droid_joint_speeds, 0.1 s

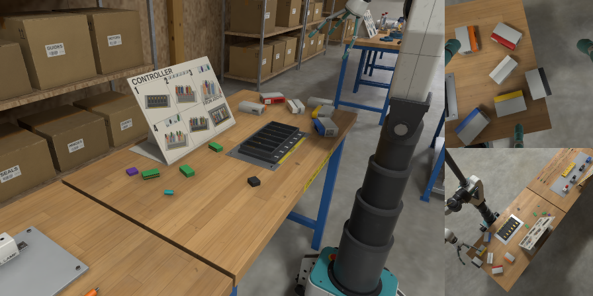R joints 75 114 -62 133 -93 68 -24, 368 -435 1176, 53 -8 -85, -58 -76 -29, 175, tips 0 -96 200, 83 48 200, -83 48 200. Torso joints 461. Base. Camera -15 967 1398, 48 -74 -48, -83 -55 2

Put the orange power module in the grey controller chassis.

[-0.19, -0.50, -0.28, -0.72, 0.58, -0.17, 0.05, 0.00, 0.000, 0.000, 0.000, 0.000, 0.000, 0.000, 0.000, 0.000, 0.000, 0.000, 0.000, 0.000, 0.00]
